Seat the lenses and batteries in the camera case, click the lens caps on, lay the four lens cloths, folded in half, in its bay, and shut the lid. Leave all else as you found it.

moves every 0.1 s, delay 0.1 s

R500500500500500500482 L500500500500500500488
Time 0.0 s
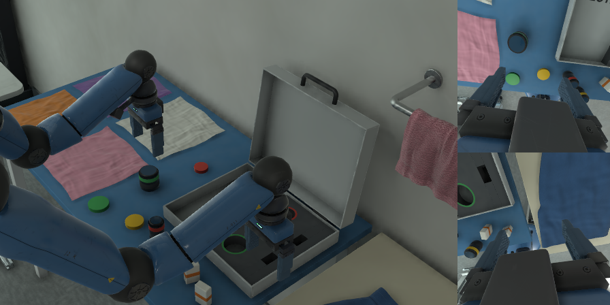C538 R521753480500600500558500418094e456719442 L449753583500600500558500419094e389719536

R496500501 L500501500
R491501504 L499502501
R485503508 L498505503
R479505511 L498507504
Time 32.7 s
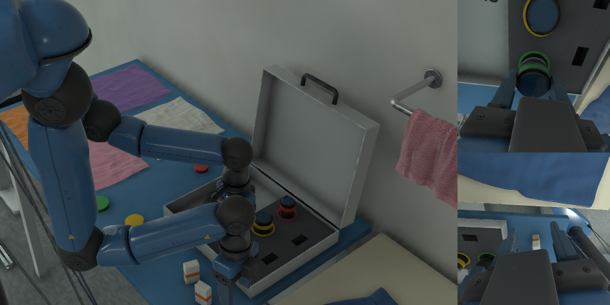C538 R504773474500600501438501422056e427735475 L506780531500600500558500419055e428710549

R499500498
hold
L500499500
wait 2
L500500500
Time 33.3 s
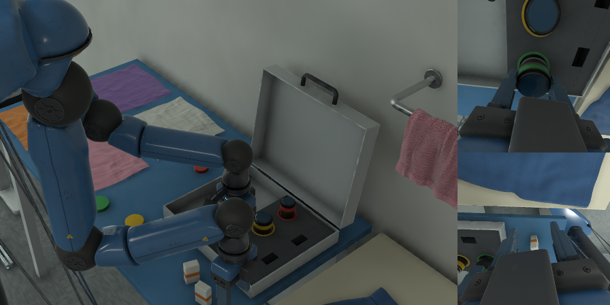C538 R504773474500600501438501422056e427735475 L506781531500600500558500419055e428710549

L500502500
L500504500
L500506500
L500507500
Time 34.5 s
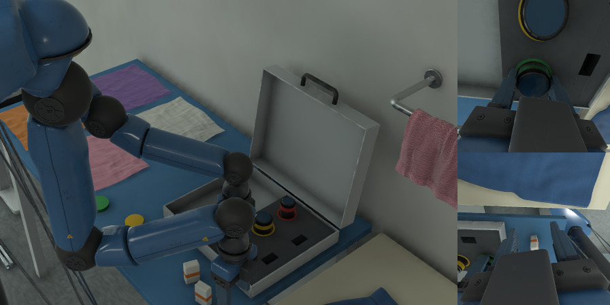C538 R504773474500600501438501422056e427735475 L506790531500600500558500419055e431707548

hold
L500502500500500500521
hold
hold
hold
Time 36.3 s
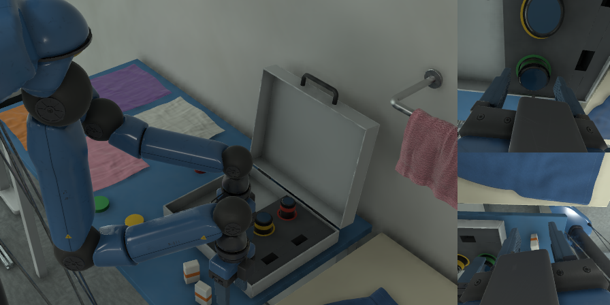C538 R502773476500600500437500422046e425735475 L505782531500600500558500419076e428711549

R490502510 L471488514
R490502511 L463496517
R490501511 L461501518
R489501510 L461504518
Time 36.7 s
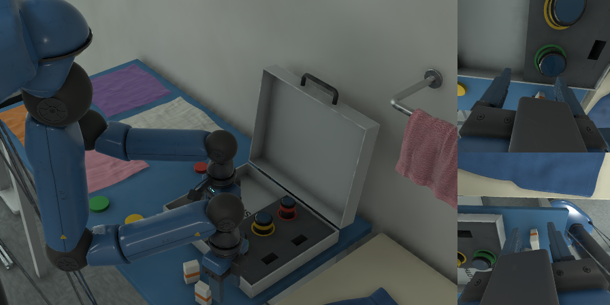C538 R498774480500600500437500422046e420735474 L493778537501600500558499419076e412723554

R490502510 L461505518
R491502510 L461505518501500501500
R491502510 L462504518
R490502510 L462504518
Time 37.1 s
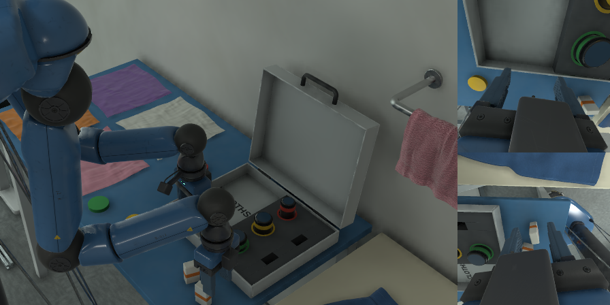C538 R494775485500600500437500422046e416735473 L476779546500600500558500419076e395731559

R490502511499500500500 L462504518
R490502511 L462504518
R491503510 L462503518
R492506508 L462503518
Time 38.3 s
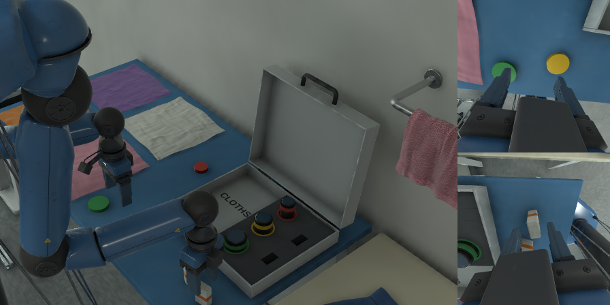C538 R487787493500600499437499422046e410733469 L425784570500600500558500419076e344733559

R500510500 L473503513
R500507500 L480502510
R500505499 L485502507
L492501504
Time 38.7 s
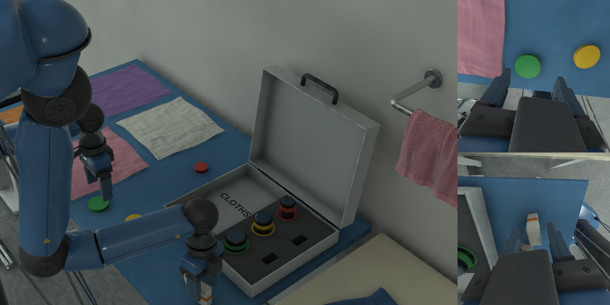C538 R486791493500600499437500422046e410733469 L414785576500600500558500419076e336730554

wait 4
R500500500500500500494
hold
hold
hold
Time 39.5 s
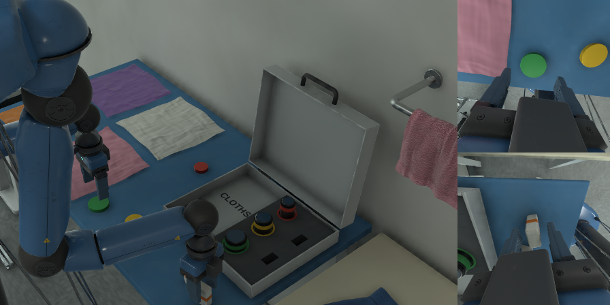C538 R486791493500600499437500422046e410733469 L413785576500600500558501419076e336730554

hold
hold
R500500500500500500494
hold
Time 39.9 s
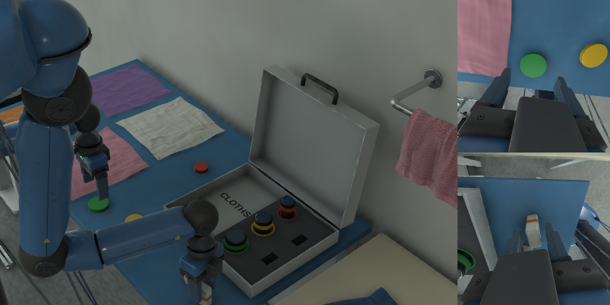C538 R486792493500600499437500422034e410733469 L413785576500600500558501419076e336730554

R500500500500500500494
hold
R500500500500500500494
hold
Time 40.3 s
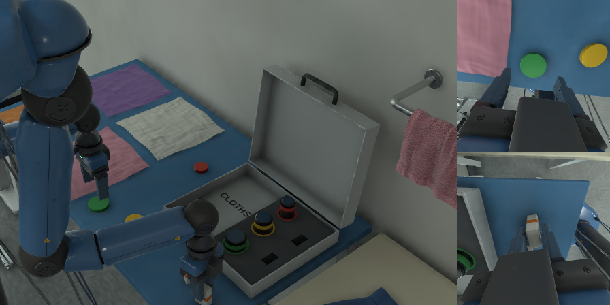C538 R486792493500600499437500422022e410733469 L413785576500600500558501419076e336730554

R500499500500500500494
hold
R500500500500500500494
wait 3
R500492500
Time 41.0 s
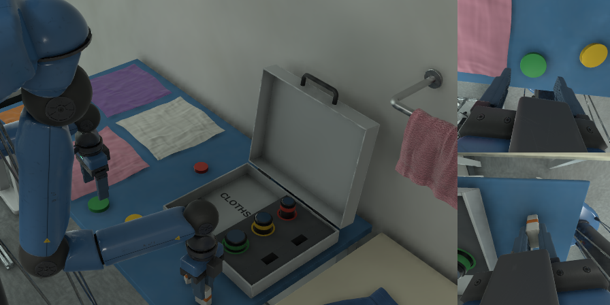C538 R486792493500600499437499422019e410733469 L413785576500600500558501419076e336730554

R500485500
R500478500
R501473502501499500500
R508473506501494500500
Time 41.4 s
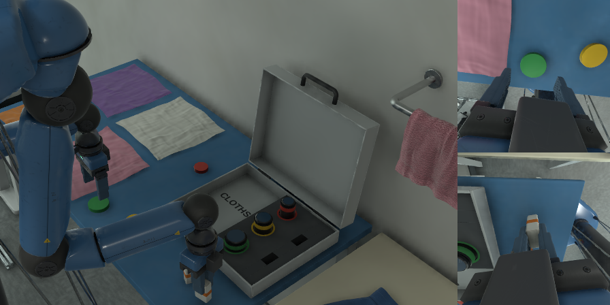C538 R487784493500600500437500422019e411733469 L413785576500600500558501419076e336730554

R515478511500490501500
R520487515500487501500
R523496516500485500500
R523499516500485500500
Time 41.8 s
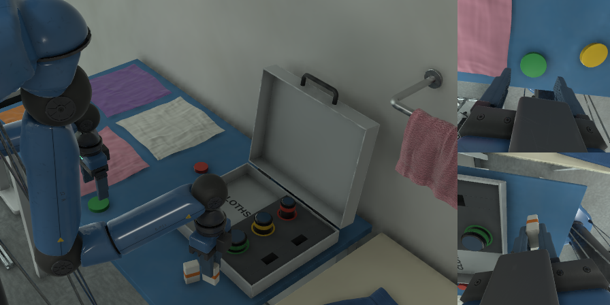C538 R494776498500600500451500413019e422735472 L413785576500600500558501419076e336730554

R523499516500485500500
R523499517500485500500
R522499517500485499500
R522499516501485499500
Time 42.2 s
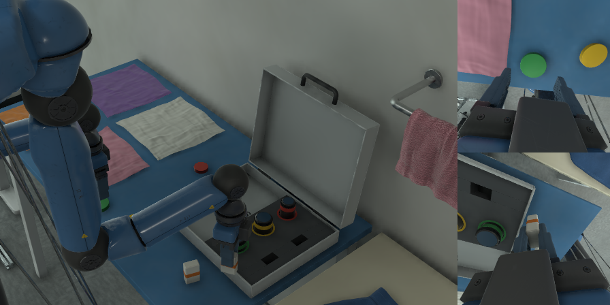C538 R504776505499600500472499404019e434735477 L413785576500600501558501419076e336730554

R523499516501485500500
R523498517500485500500
R522498517500485500500
R522499516500485500500
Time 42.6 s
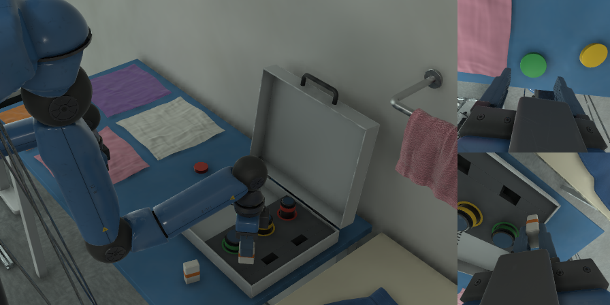C538 R514776512500600500496500400019e445734482 L413785576500600501558501419076e336730554

R523499516500485500500
R523498516500485500500
R523498517500485499500
R523499517500485499500
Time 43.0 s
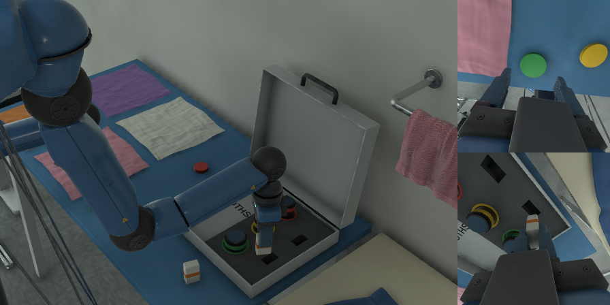C538 R525775520499600500519500402019e455731487 L413785576500600500558501419076e336730554

R522499516500485500500
R522498516501485500500
R523498516501485500500
R523498516500485500500
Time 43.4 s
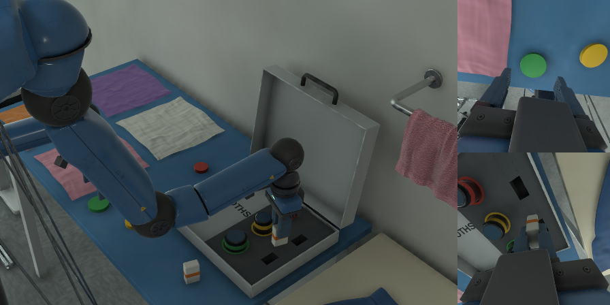C538 R535775527499600500542500409019e466726493 L413785576500600500558501419076e336730554

R522499516500485499500
R519504514500487499500
R514509511500490500500
R508512506
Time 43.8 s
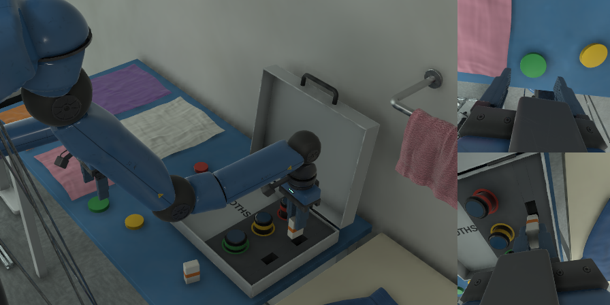C538 R544777533499600499560500420019e474721498 L413785576500600500558501419076e336730554

R503513502500498499500
R501508500
hold
hold
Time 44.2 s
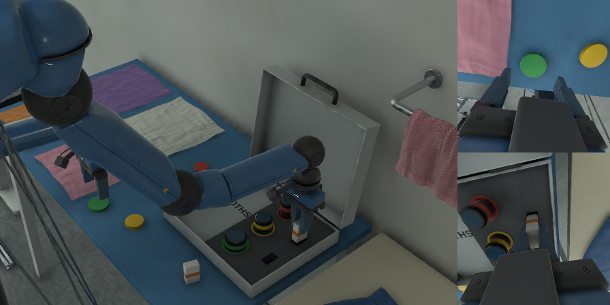C538 R546781534500600499563500422019e475720498 L413785576500600500558501419076e336730554

hold
hold
R500501500
R500503500
R500505500
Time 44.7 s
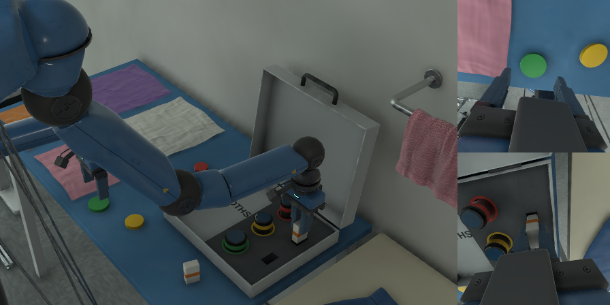C538 R546782534500600499563500422019e475720498 L413785576500600500558501419076e336730554

R500506500
R500508500
R500509500
R500509500
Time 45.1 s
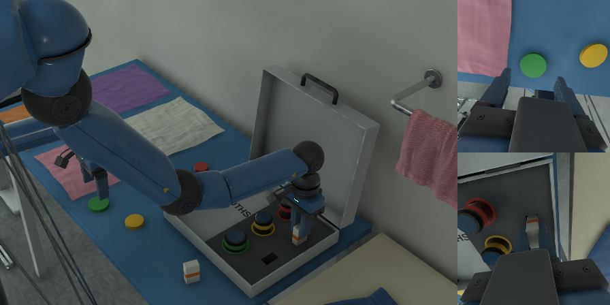C538 R546786534500600499563500422019e475720498 L413785576500600500558501419076e336730554

R500509500
R499508500
R499507500
R500506500
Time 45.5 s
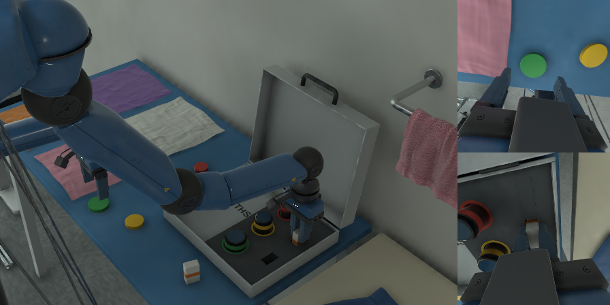C538 R546790534500600499563500422019e475720499 L413785576500600500558501419076e336730554

R500504500
hold
hold
R500501500500500501525
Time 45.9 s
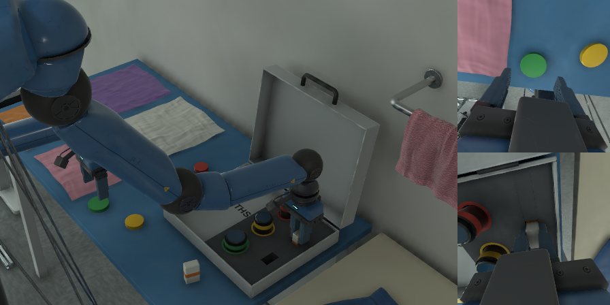C538 R546790534501600500563499422019e475719499 L413785576500600500558501419076e336730554

hold
hold
hold
hold
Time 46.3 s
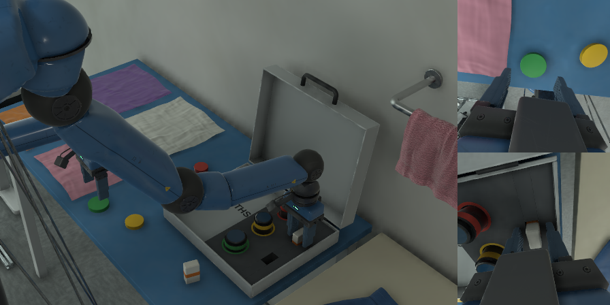C538 R546791534500600500563500422044e476719499 L413785576500600500558501419076e336730554

hold
hold
R499499500
hold
R500499500
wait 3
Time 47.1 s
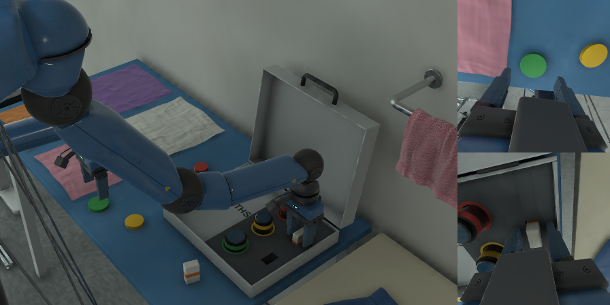C538 R546790534500600500563500422044e476719499 L413785576500600500558501419076e336730554

R500493499
R500486499
R499479500
R496474499501500500500
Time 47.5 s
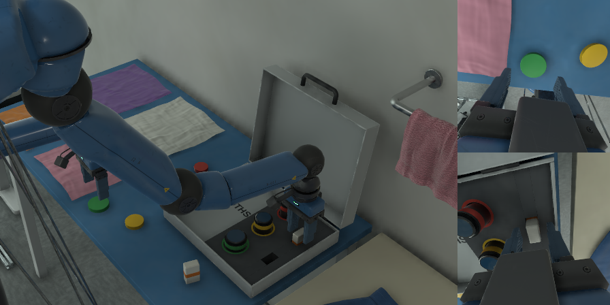C538 R546785534500600500563500422044e475720498 L413785576500600500558501419076e336730554

R485476494501502500500
R473483489500504500500
R465491486500505500500
R461497485500506500500
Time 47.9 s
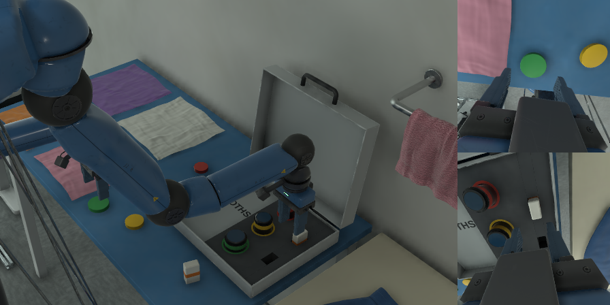C538 R536777530500600501559500419044e465726493 L413785576500600500558501419076e336730554

R459501484500506500500
R460501484499505501500
R461501485499505501500
R461501485500506500500
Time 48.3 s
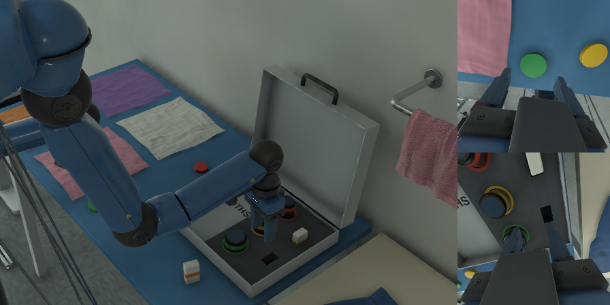C538 R518777524500600500551500414044e449733486 L413785576500600500558501419076e336730554

R460500485500506500500
R460500485500506501500
R461500485500506501500
R461500485500505500500
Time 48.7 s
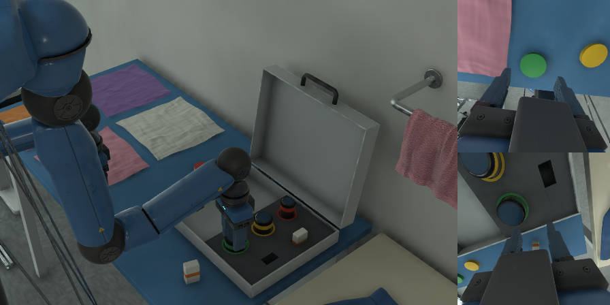C538 R500777517500600500543500410044e433735477 L413785576500600500558501419076e336730554

R461500485500505500500
R462502485500506501500
R466510486500505501500
R473519489500504500500
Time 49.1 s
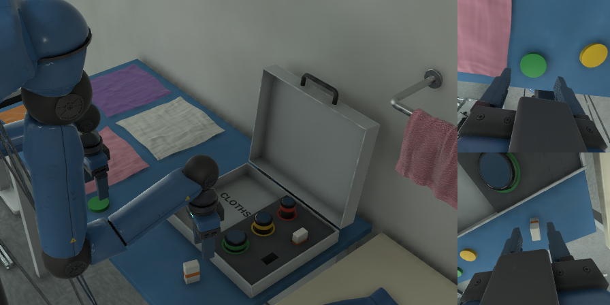C538 R483778511500600500536500407044e418734467 L413785576500600500558501419076e336730554

R484525494
R495527498
R500523500
R501516500
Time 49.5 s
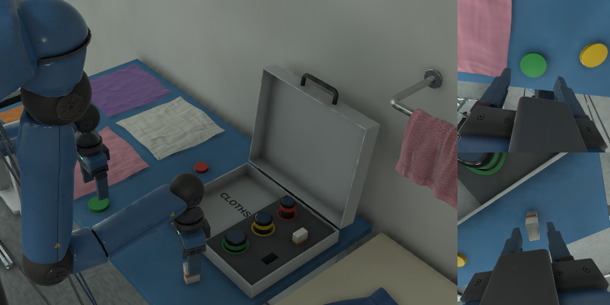C538 R479789509501600500534500406044e413733464 L413785576500600500558501419076e336730554

R500508500
hold
R500500500
hold
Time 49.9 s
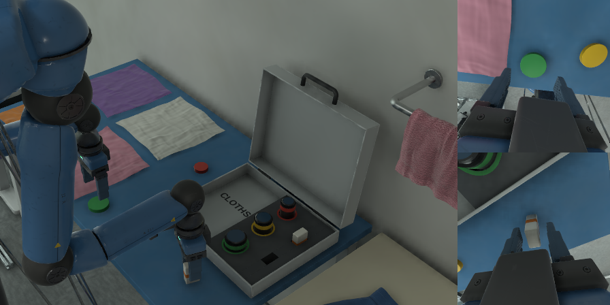C538 R479792509501600500534500406044e413733464 L413785576500600500558501419076e336730554

R500500500500500500494
hold
R500499500
hold
R500500500500500500494
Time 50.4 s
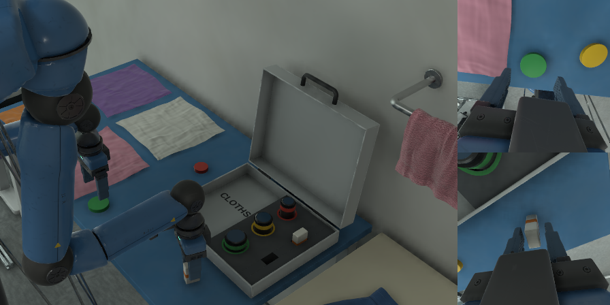C538 R479792509501600500534500406038e413733464 L413785576500600500558501419076e336730554

R500500500
R500500500500500500494
hold
R500500500500500500494
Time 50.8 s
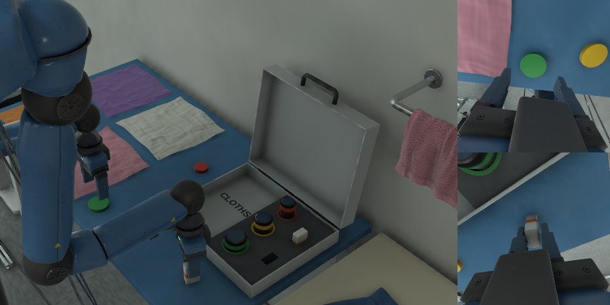C538 R479792509501600500534500406026e413733464 L413785576500600500558501419076e336730554

hold
R500499500500500500494
hold
R500500500500500500494
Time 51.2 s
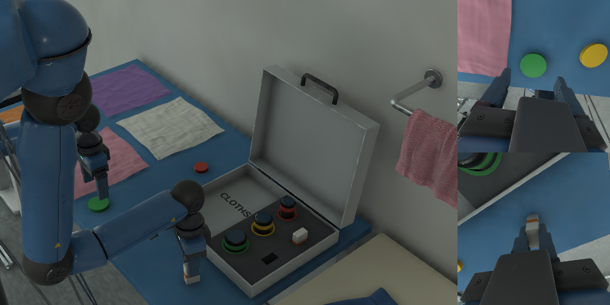C538 R479792509500600500534500406019e413733464 L413785576500600500558501419076e336730554

R500500500
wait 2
R500493500
R500485500
R500478500
R501472500500500501500
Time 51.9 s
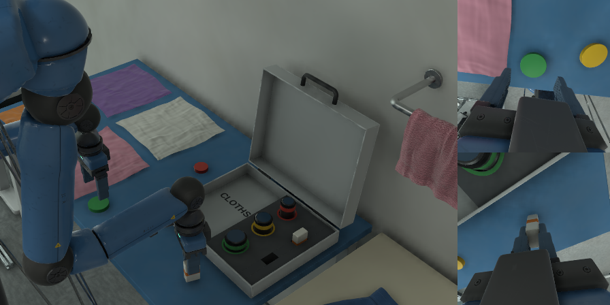C538 R479787509501600500534500406019e413733464 L413785576500600500558501419076e336730554

R508469502500498501500
R517470504499496500500
R529481506499494500500
R539494508500493501500
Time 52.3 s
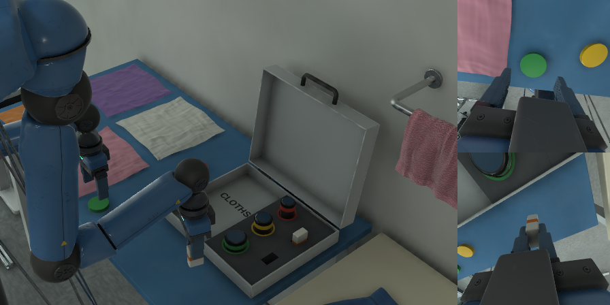C538 R485774510500600500538500407019e421735470 L413785576500600501558501419076e336730554

R543500509500492500500
R543500509500491499500
R541499509500492499500
R541499509500492500500
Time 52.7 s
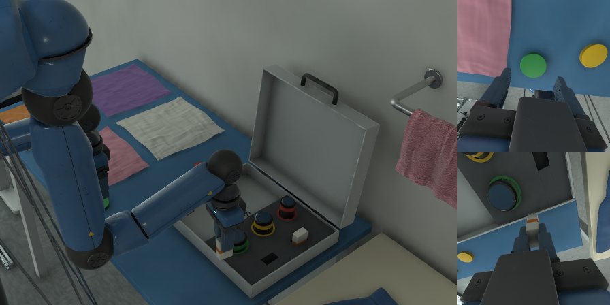C538 R504774514499600500549500413019e437735479 L413785576500600500558501419076e336730554

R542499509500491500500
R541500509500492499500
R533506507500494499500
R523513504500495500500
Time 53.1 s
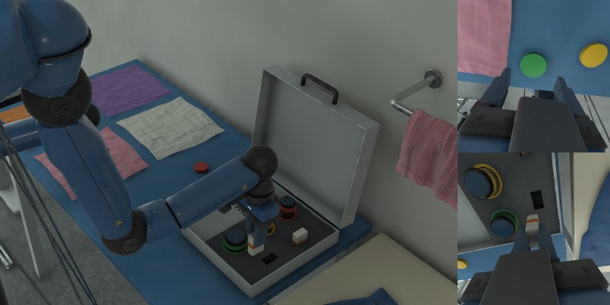C538 R522775518499600500560500420019e452732485 L413785576500600500558501419076e336730554

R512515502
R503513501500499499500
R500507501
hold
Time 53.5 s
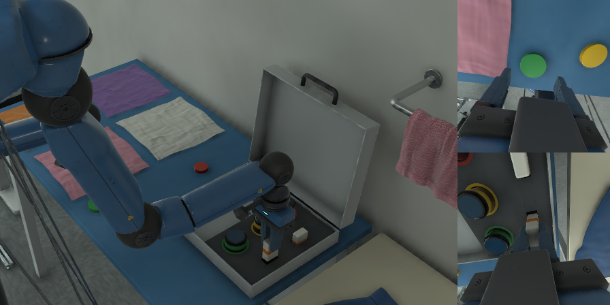C538 R526781519500600500563500422014e454731486 L413785576500600500558501419076e336730554

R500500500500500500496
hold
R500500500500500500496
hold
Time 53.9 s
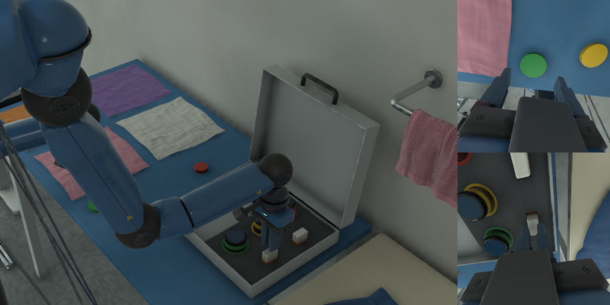C538 R526781519500600500563500422009e454731486 L413785576500600500558501419076e336730554

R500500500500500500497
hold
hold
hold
